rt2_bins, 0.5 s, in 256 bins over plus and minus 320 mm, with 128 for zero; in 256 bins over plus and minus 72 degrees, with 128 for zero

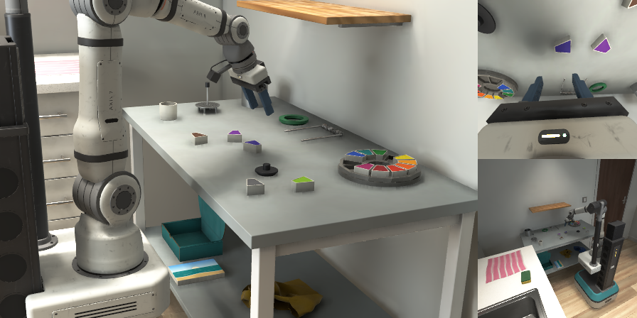R 499 169 125, 43 12 -90, -18 98 4, 59. Base. Camera -192 -1280 498, 38 87 -31, 92 -40 1

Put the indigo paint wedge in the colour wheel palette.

0 125 135 128 125 125 132 118 128 128 128
